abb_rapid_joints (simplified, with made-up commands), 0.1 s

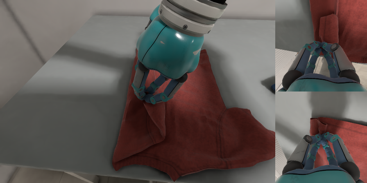R joints 76 26 -86 60 -80 46 4, 578 -39 38, 15 42 -89, -75 -55 -38, 0, tips 0 -6 124, 9 0 124, 0 4 122, -5 0 124. L joints 88 8 -88 95 -96 92 53, 310 -16 80, 3 27 -96, 62 -77 -19, 1, tips 0 8 124, 8 0 125, 0 -6 125, -9 0 124. Torso joints 463. Base. Head 0 48. Camera 156 0 254, 67 0 -74, 0 -100 0
T_ROB_R: MoveAbsJ [76.4,25.9,-86.4,60.2,-79.5,46.2,3.7], v10, fine, tool0;
T_ROB_R: g_MoveTo 0.0;
T_ROB_R: Set_thumb [0.0,-6.2,123.7];
T_ROB_R: Set_index [8.8,0.0,123.9];
T_ROB_R: Set_middle [0.0,3.8,121.9];
T_ROB_R: Set_ring [-4.6,0.0,124.5];
T_ROB_L: MoveAbsJ [87.5,7.8,-87.8,95.2,-95.6,91.9,52.8], v10, fine, tool0;
T_ROB_L: g_MoveTo 0.6;
T_ROB_L: Set_thumb [0.0,7.9,124.0];
T_ROB_L: Set_index [8.3,0.0,124.7];
T_ROB_L: Set_middle [0.0,-6.1,124.5];
T_ROB_L: Set_ring [-8.9,0.0,123.8];
Set_torso [462.7];
Set_base [0.0,0.0,0.0];
Set_head [0.0,47.9];

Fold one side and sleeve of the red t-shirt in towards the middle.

T_ROB_R: MoveAbsJ [78.1,24.8,-87.7,60.4,-81.2,46.2,7.1], v80, fine, tool0;
T_ROB_R: Set_thumb [0.0,23.3,100.1];
T_ROB_R: Set_index [-28.9,0.0,87.7];
T_ROB_R: Set_middle [0.0,-30.2,88.5];
T_ROB_R: Set_ring [32.4,0.0,85.6];
T_ROB_L: MoveAbsJ [87.6,13.5,-85.1,101.6,-95.5,90.1,53.2], v300, fine, tool0;
T_ROB_L: g_MoveTo 0.0;
T_ROB_L: Set_thumb [0.0,-22.1,99.6];
T_ROB_L: Set_index [-32.1,0.0,84.9];
T_ROB_L: Set_middle [0.0,32.9,84.7];
T_ROB_L: Set_ring [29.9,0.0,87.3];
Set_head [0.0,47.8];
